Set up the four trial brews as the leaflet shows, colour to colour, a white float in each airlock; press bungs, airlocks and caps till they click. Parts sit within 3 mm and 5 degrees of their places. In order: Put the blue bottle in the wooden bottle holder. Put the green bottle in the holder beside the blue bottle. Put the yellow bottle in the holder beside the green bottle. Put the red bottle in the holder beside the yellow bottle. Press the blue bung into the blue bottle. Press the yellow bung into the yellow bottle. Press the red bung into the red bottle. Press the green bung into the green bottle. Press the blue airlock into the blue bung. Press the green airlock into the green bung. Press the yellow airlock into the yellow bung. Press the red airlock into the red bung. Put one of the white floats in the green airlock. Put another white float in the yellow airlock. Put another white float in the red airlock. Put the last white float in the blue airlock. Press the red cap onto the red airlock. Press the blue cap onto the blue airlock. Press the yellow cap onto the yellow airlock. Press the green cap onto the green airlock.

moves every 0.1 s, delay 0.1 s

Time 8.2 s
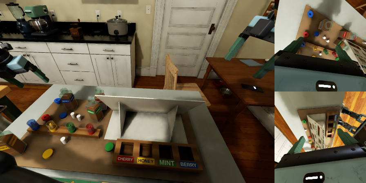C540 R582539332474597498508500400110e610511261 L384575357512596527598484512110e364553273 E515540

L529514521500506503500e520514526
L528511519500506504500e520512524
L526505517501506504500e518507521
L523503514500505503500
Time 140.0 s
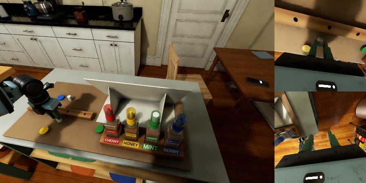C545 R610560300500600501599500484048e646534238 L399622328501600498599498485021e367551261 E499545

L544463477e500487502
L547464476500499500500
L548465476
L548465475
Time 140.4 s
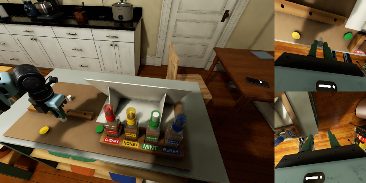C545 R610560301500600501599500484048e645534238 L417606319501600499599499485021e367546262 E499545

L548464475
L548465476e518485524
L549465477e523482528
L551465479e528482531
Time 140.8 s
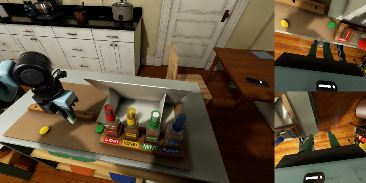C545 R610561301500600501599500484048e646534238 L438590309501600499599499485021e372541270 E499545

L552467481500499500500e535481533
L553468484e541479533
L555469488e546478532
L556474496e552480530
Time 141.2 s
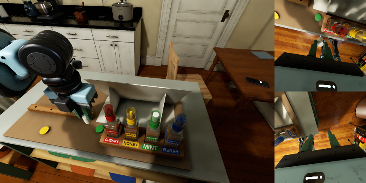C545 R610561301500600501599500484048e646534238 L461576301501600499599499486021e387533284 E499545

L556480506e554484526
L553487516500500500500e552489521
L545495521e545494515
L531500518
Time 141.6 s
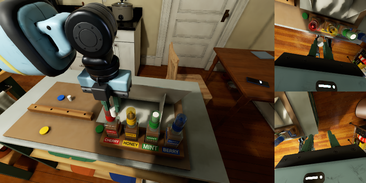C545 R610560301500600501599500484048e645534238 L484566303500600498599499486021e410525296 E499545

L519501512
L508502506
hold
hold
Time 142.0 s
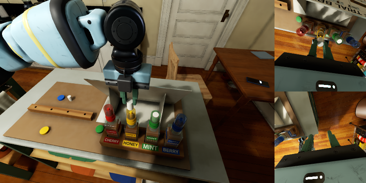C545 R610561301500600501599500484048e645534238 L494566308500600498599499486021e420525299 E499545

hold
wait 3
L499501500
hold
hold
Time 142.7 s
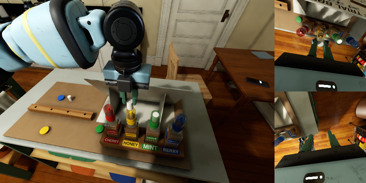C545 R610561301500600501599500484048e645534238 L494567309501600498599499486021e420525299 E499545

hold
L501504500
L501509500500500499500
L501512500
L500513500
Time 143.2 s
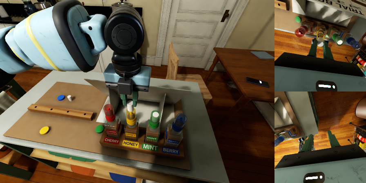C545 R610561301500600501599501484048e645534238 L494569309501600498599498486021e419526299 E499545

L500514499
L500514500
L500513501
L500511500
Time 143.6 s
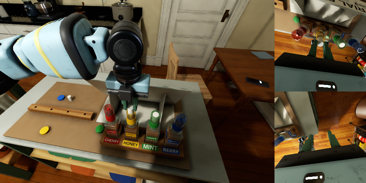C545 R610561301500600501599500484048e645535238 L494575309501600498599498486021e419529299 E499545

L500506500
L500502500
hold
hold
L500500500500500500512
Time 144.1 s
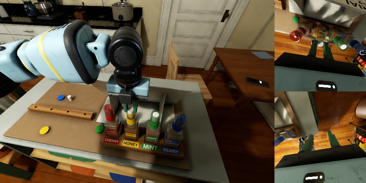C545 R610561301500600501599500484048e645535238 L494578309501600498599498486021e419531299 E499545

hold
hold
hold
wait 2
L500492500
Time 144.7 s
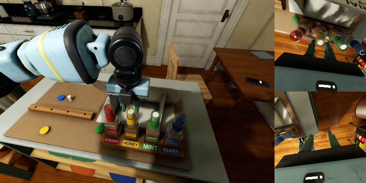C545 R610561301500600501599500484048e645534238 L494578308501600498599498486033e419531299 E499545

L498484500500500500507
L489477503
L476477506501500500500
L459489511502500500500e465494488
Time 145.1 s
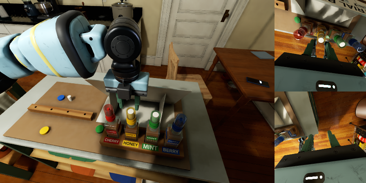C545 R610561301500600501599501484048e645534238 L492572309501600498599498486040e417528299 E499545

L446504514503500500500e451503482
L441514516503500499500
L440517517503500499500
L441519518503500500500
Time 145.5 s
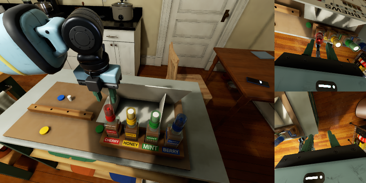C545 R610560301500600501599501484048e646534238 L471571314502600503599498486040e398529291 E499545

L442519519504500500500
L443521521504500500500e464512470
L445523524504501500500e471510472
L448525529504501500500
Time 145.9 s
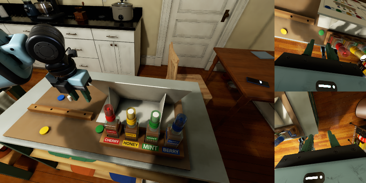C545 R610560301500600501599501484048e646534238 L445580322503600508599498486040e380536278 E499545

L451527532504500499500
L454530535503500499500
L457530539504500500500
L461531542504500500500
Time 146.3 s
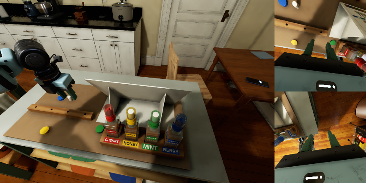C545 R610561301500600501599501484048e646535238 L423592336504599514599498485040e372542270 E499545

L465532543504500500500e507510508
L468533545505500500500e512511513
L469533545505500499500e516514516
L471532542504500499500
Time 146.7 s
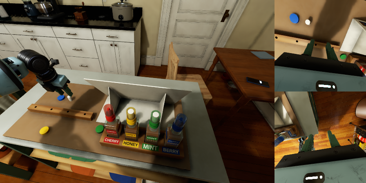C545 R610561301500600501599500484048e645534238 L407606354504598519599499485040e375547273 E499545

L475529536504500500500
L485522525
L493515514
L498507507
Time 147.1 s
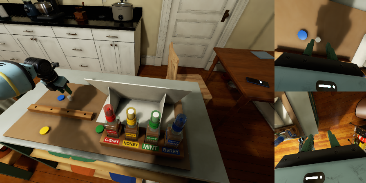C545 R610561301500600501599500484048e646534238 L395619368505597523599499485040e384553280 E499545

hold
hold
hold
hold
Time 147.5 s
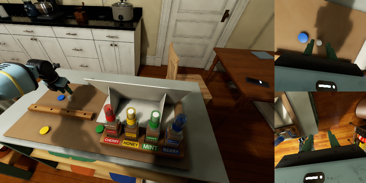C545 R610561301500600501599500484048e645534238 L394621370505597524599499485040e385555282 E499545

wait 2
L501499501
hold
L501500500
hold
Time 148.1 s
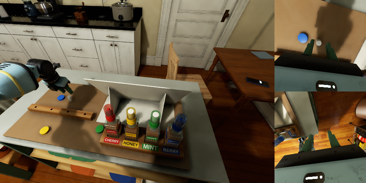C545 R610561301500600501599500484048e645534238 L395620370505597524599499485040e385554282 E499545

hold
L498508499
L497515498
L498518499
L499516500500500500476
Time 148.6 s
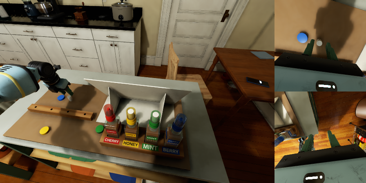C545 R610561301500600501599500484048e645534238 L394624370505597524599499485040e386556282 E499545

L500511500
L500504500
hold
hold
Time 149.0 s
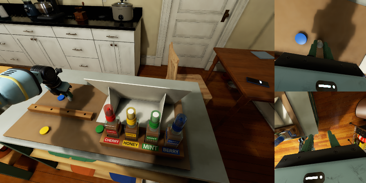C545 R610561301500600501599500484048e645534238 L394628370505597524599499485021e387558282 E499545

L500495499500500500493
L502487497500500500504
L510475491e486485492
L519467482
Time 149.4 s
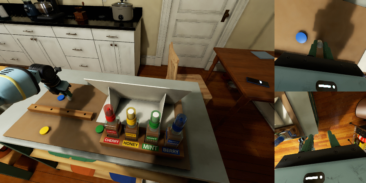C545 R610561301500600501599500484048e646534238 L395624369505597524599499485021e385557281 E499545

L528464473
L533464468
L536464465499499499500
L537465465
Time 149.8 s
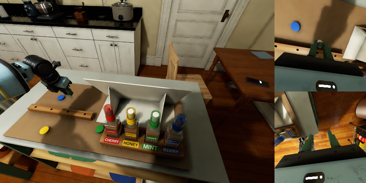C545 R610561301500600501599501484048e645534238 L407609357505597525599499485021e376550274 E499545

L537465465
L537464465500500500500e495484495
L537465465e498483499
L538465465499499500500
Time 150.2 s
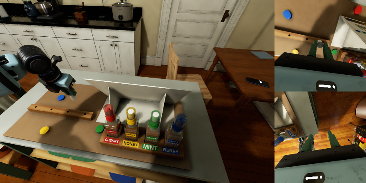C545 R610561301500600501599501484048e646535238 L424593342505597525599499486021e372544270 E499545

L539466466
L540465467
L541468467
L544469468500500500500
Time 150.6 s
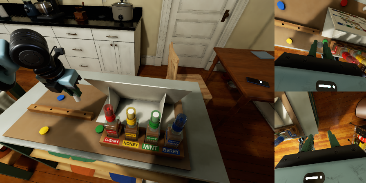C545 R610560300500600501599500484048e645534238 L441578327505597524599499486021e374537272 E499545

L547472471e526479523
L549476475e533479526
L548484481e536483526
L544493488500499500500
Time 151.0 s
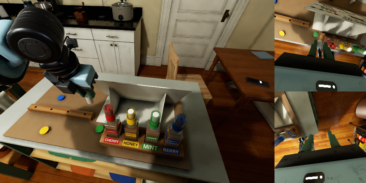C545 R610560301500600501599500484048e645535238 L461567316504597525599499487021e385530282 E499545

L532499493
L520500497
L509501499
hold
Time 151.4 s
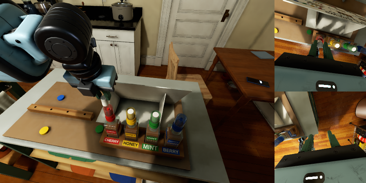C545 R610560300500600501599500484048e645534238 L474566313504597524599499487021e397526290 E499545

hold
hold
hold
L500505500499500499500
L501510500
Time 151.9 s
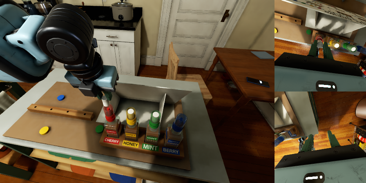C545 R610560300500600501599500484048e645534238 L474566313504597524599499487021e397526290 E499545

L501513500
L501513500
L500513500
L500514500
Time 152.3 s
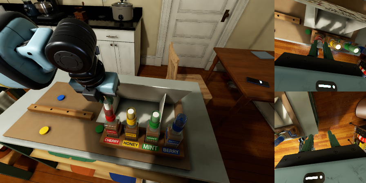C545 R610560300500600501599500484048e645534238 L474572313505597524599498487021e397529290 E499545

L500513500
L500511500
L500506500
hold
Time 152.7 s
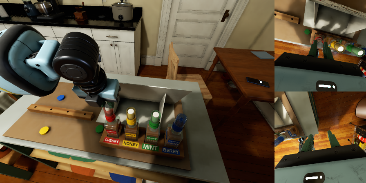C545 R610560300500600501599500484048e645534238 L474577313505597524599498488021e397532291 E499545

hold
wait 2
L500500500500500500512
hold
hold
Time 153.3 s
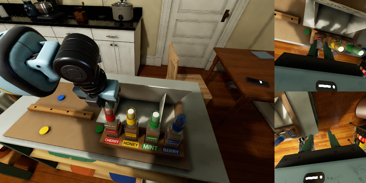C545 R610560300500600501599500484048e645534238 L474577313505597524599498488031e397533291 E499545

hold
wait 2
L500493500
L499486500499500500500
L498482500498498500500
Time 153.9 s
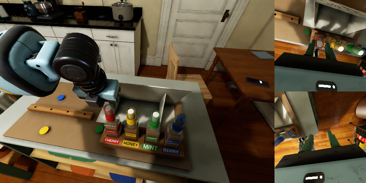C545 R610560300500600501599500484048e645534238 L474576313505597524599498488033e397532291 E499545

L497480500496495500500e503486499
L495481500492491501500
L493483500489487501500
L492486500489486501500
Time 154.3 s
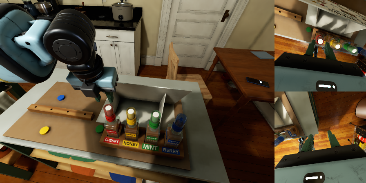C545 R610560301500600501599500484048e645534238 L473568313503598517600498495033e397527290 E499545

L494487500489487500500
L495490500491489500500
L496493500494492500500
L498496500497495500500
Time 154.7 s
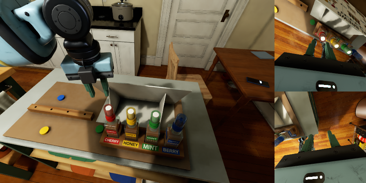C545 R610561301500600501599500484048e645534238 L470562313501600501599499514033e399525291 E499545

L500499500
hold
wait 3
L499500500
hold
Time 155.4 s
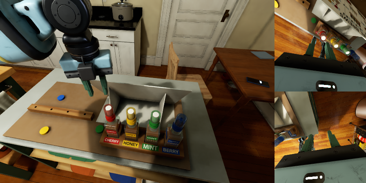C545 R610561301500600501599500484048e645534238 L470561313501600499598499519033e399525291 E499545

hold
L500501500
hold
hold
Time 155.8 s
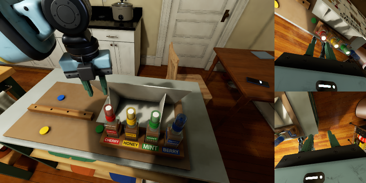C545 R610561301500600501599500484048e645534238 L469562313501600499598499519033e399525291 E499545

B500501497
B499504490
B498509480
B496514469
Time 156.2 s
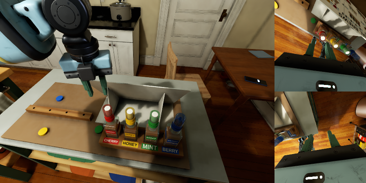C545 R610561301500600501599501484048e645534239 L469562313501600499598499519033e398525290 E499545

B495518458
B495521449
B495525441
L500500500 B494528435
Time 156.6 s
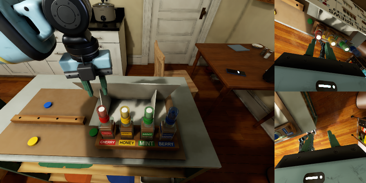C545 R610561301500600501599501484048e646534242 L469562313501600499598499519033e398525289 E499545

B493530429
B493531425
B493532422
B493533422
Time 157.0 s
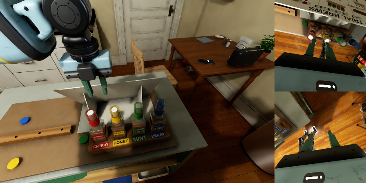C545 R610560301500600501599501484048e646535243 L469561313501600499598499519033e398525288 E499545

B493533422
B494532425
B494531428
B494528433
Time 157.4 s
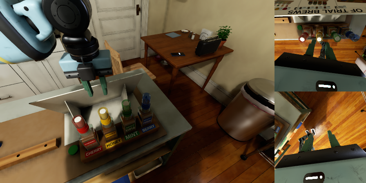C545 R610560301500600501599501484048e646535242 L469561313501600499598499519033e398525289 E499545

B494525440
B495522448
B496518457
B497514467
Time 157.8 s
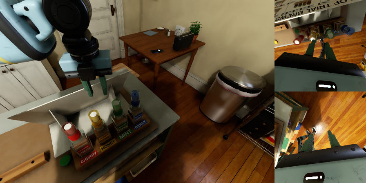C545 R610560301500600501599501484048e646535241 L469561313501600499598499519033e398525289 E499545

B497509477
B498505487
hold
hold
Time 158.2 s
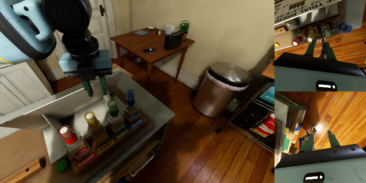C545 R610560301500600501599501484048e646535238 L469561313501600499598499519033e399525291 E499545

hold
hold
hold
L498494501e499490497
